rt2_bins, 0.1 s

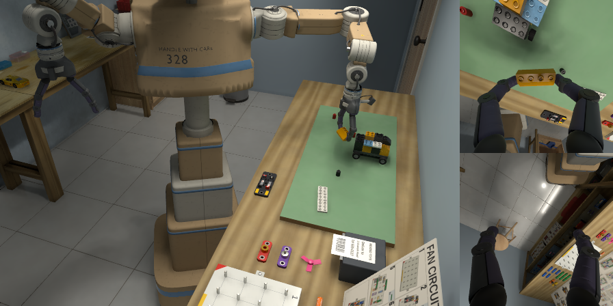R 403 -369 403, 0 0 -100, 0 100 0, 126, tips 0 -74 146, 0 74 147. L 239 522 151, 0 0 -100, 100 -1 0, 56, tips 0 36 146, 0 -37 146. Base. Camera 1369 -84 892, -81 13 -57, 16 99 0

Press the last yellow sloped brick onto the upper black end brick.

0 128 128 128 128 128 128 0 128 128 128 128 128 128 120 144 128 127 129 104 170 128 128 128 128 128 128 128 128 128
